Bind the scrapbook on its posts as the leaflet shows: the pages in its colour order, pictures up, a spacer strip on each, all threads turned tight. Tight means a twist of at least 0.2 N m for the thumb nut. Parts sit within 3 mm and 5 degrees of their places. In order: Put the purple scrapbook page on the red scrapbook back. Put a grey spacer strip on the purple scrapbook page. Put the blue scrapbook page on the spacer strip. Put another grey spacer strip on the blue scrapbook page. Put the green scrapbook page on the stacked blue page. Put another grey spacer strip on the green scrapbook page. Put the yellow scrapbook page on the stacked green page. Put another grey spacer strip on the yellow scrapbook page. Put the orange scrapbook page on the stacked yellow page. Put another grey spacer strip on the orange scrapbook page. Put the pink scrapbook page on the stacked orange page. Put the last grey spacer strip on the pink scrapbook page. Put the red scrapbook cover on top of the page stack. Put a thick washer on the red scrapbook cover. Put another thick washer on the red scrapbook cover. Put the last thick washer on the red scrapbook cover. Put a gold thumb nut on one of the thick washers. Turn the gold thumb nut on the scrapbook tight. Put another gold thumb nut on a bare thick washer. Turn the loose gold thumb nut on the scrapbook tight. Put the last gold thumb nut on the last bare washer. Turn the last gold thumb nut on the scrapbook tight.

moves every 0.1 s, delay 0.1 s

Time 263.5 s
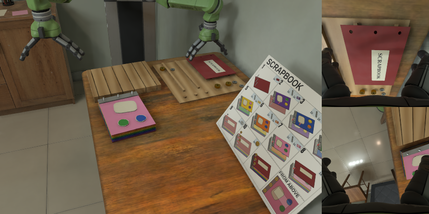C537 R399620475500600500600500505126t518400627i518603629m482601629r482397628e402573550 L553660560500600500594500535126t518596631i518403632m482404633r482596633e487589598

L500516501m500499499
L500508501
hold
hold
Lt500497502i500501500m500503502r500497502
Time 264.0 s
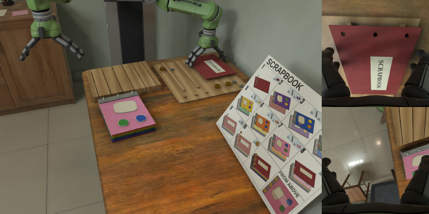C537 R399620475500600500600500505126t518400627i518603629m482601629r482397628e402573550 L553666560500600500594500535126t518595632i518404633m482406633r482594633e488590598

Lt500491507i500507504m500509506r500491506
L500500501t500488509i500511507m500512509r500488509
Lt500489508i500511507m500511507r500489507
Lt500496503i500507505m500501500r500498502
Lt500497501i500509504m500511505r500491504
Lt500485506i500526510m500529511r500473510
